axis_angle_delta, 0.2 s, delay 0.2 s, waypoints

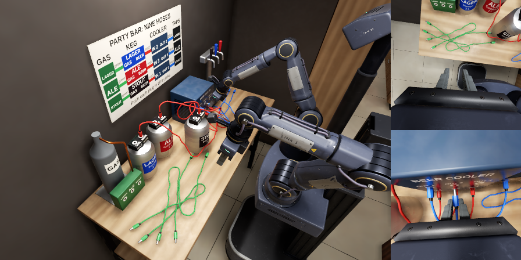R 581 -214 925, 41 -1 -91, -2 -100 1, 14. L 276 329 1163, 26 1 -97, 4 -100 0, 31. Base. Camera 106 814 1759, 36 -64 -68, -86 -50 1

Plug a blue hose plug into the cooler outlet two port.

right position: 0.6 0.1 0.0; rotation: 0.07 0.95 -0.30 1.2; gripper: 0.0
left position: -0.1 0.0 0.0; rotation: -0.75 0.60 0.29 0.1
